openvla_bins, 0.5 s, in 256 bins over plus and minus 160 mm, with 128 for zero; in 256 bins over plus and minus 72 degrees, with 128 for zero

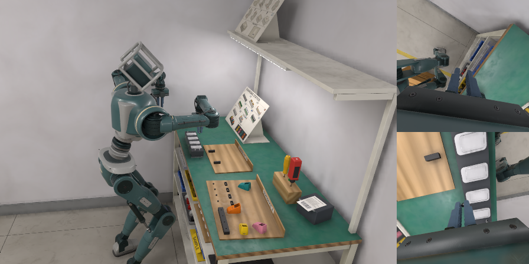R 9 -7 2137, -5 91 42, -98 4 -20, 8. L -262 -180 2289, -5 91 42, 89 -15 43, 16. Base. Camera 997, 5 -91 -42

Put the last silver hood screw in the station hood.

101 109 190 128 129 129 12 128 128 128 128 128 128 37 128 128 128
